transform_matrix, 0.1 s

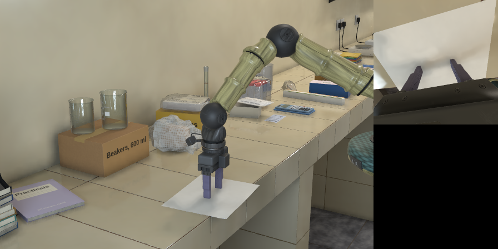R 609 -46 18, 0 0 -100, -63 -77 -1, 70. Camera 973 1325 638, -20 -94 -28, -98 21 -1
matrix: 0.773 -0.635 0.002 0.609 -0.635 -0.773 0.005 -0.046 -0.002 -0.005 -1.000 0.018; gripper: 0.070

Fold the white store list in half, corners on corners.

matrix: 0.773 -0.634 0.002 0.609 -0.634 -0.773 0.011 -0.047 -0.005 -0.010 -1.000 0.021; gripper: 0.060
